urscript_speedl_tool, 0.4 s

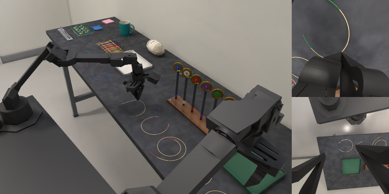R 190 470 350, -6 100 2, -69 -5 72, 66. L -38 720 958, 9 99 -6, 36 3 93, 0. Camera 1622, 0 60 80, 100 0 0

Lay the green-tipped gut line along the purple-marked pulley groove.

speedl(in_tool([0.000, 0.000, 0.000, 0.00, 0.00, 0.00]), a=5) # right
rq_move(0) # right
speedl(in_tool([0.008, -0.001, 0.040, 0.05, 0.09, 0.00]), a=5) # left
rq_move(201) # left
